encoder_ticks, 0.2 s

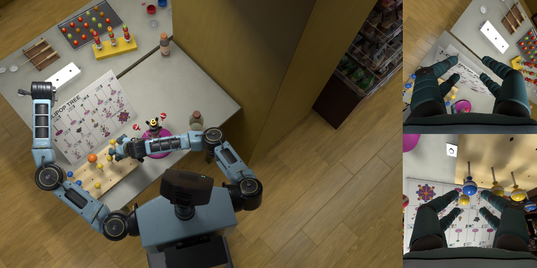R joints 70 -6 -91 80 42 -61 -40, 470 213 124, 43 42 -80, -69 72 1, 37, tips 19 -27 131, 19 27 131, -19 26 131, -19 -26 131. L joints 109 47 -95 57 -98 87 -12, 638 436 353, 33 19 -93, 89 -38 24, 40, tips 19 28 131, 19 -28 131, -19 -27 131, -19 27 131. Torso joints 637. Base. Camera -233 55 1897, 36 -11 -93, -24 -97 3
2840,1984,1015,2953,2531,1352,1593,37,19,-27,131,19,27,131,-19,26,131,-19,-26,131,3283,2581,967,2695,931,3034,1913,40,19,28,131,19,-28,131,-19,-27,131,-19,27,131,637,0,0,2048

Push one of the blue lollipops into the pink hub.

2825,1975,1004,2926,2519,1374,1590,15,19,-16,131,19,16,131,-19,15,131,-19,-15,131,3283,2581,967,2695,931,3034,1913,40,19,28,131,19,-28,131,-19,-27,131,-19,27,131,637,0,0,2048
